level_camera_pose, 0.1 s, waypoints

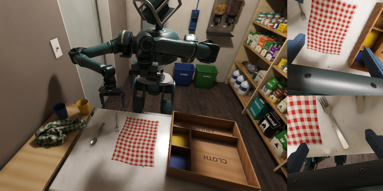R -165 568 636, 8 97 -23, -99 9 7, 110. L 11 382 566, 0 100 0, 99 0 -15, 110. Base. Camera 1535, 1 61 79, 100 -2 0
R459642409508597477401509507110 L503595392500600500599500485110 B500500500

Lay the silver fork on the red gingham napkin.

R456641407500596473400501502110 B501500500
